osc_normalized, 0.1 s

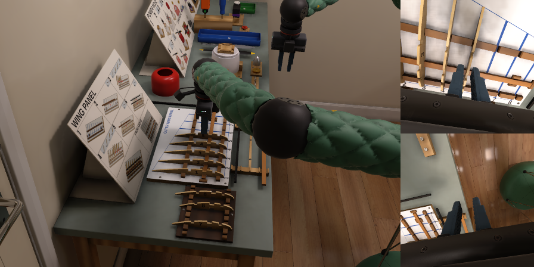R 658 -260 168, 0 1 -100, -98 -21 0, 21. L 858 18 46, 0 0 -100, 21 -98 0, 14. Camera 536 1076 878, 24 -75 -61, -95 -32 2

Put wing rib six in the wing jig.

[-0.002, 0.001, 0.002, 0.000, 0.000, 0.000, 0.62, -0.041, 0.118, 0.041, 0.000, 0.000, 0.000, 0.75]
